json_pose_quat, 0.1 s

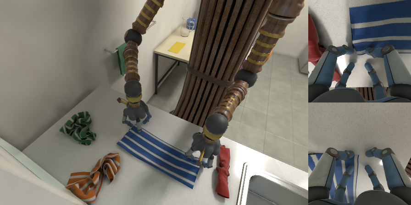R 581 -146 928, 0 0 -100, -80 61 0, 55, tips 0 -37 179, 38 0 179, 0 38 179, -39 0 179. L 533 236 929, 0 0 -100, 80 -60 0, 56, tips 0 38 179, 38 0 179, 0 -38 179, -38 0 179. Camera 936 250 1701, -53 -40 -75, -61 79 0
{"right": {"position": [0.581, -0.146, 0.928], "rotation": [0.000, 0.444, -0.896, 0.002], "gripper": 0.055, "thumb": [0.000, -0.037, 0.179], "index": [0.038, 0.000, 0.179], "middle": [0.000, 0.038, 0.179], "ring": [-0.039, 0.000, 0.179]}, "left": {"position": [0.533, 0.236, 0.929], "rotation": [0.001, 0.895, 0.446, 0.002], "gripper": 0.056, "thumb": [0.000, 0.038, 0.179], "index": [0.038, 0.000, 0.179], "middle": [0.000, -0.038, 0.179], "ring": [-0.038, 0.000, 0.179]}}

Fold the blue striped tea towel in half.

{"right": {"position": [0.583, -0.143, 0.927], "rotation": [0.000, 0.444, -0.896, 0.003], "gripper": 0.046, "thumb": [0.000, -0.031, 0.179], "index": [0.033, 0.000, 0.179], "middle": [0.000, 0.033, 0.179], "ring": [-0.035, 0.000, 0.179]}, "left": {"position": [0.535, 0.234, 0.927], "rotation": [-0.001, 0.895, 0.446, 0.001], "gripper": 0.047, "thumb": [0.000, 0.033, 0.179], "index": [0.032, 0.000, 0.179], "middle": [0.000, -0.033, 0.179], "ring": [-0.033, 0.000, 0.179]}}
